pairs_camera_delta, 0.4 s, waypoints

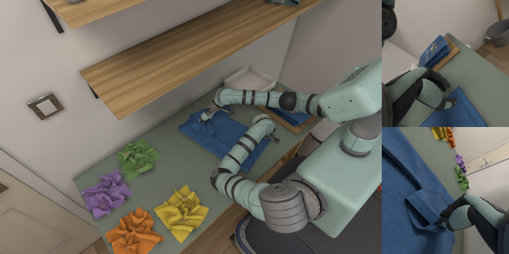R 73 -25 1174, -9 41 91, -85 45 -28, 0, tips 13 34 104, 18 41 105, 3 40 106. L 385 44 1084, 7 62 78, -64 63 -44, 26, tips 13 -20 105, 18 -58 106, 3 -58 105. Base. Camera 1720, -7 -62 -78

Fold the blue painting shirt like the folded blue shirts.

R: position x=-1 y=+4 z=+0 rotation rx=+0.7 ry=-0.5 rz=+0.4 thumb thumb_x=+5 thumb_y=+35 thumb_z=-21 index index_x=-4 index_y=-24 index_z=-14 middle middle_x=+1 middle_y=-12 middle_z=-7 | L: position x=+0 y=+0 z=+0 grip=+1 thumb thumb_x=+0 thumb_y=+0 thumb_z=+0 index index_x=+0 index_y=+0 index_z=+0 middle middle_x=+0 middle_y=-1 middle_z=+0 | base forward=+0 left=+0 turn_left=+0.0
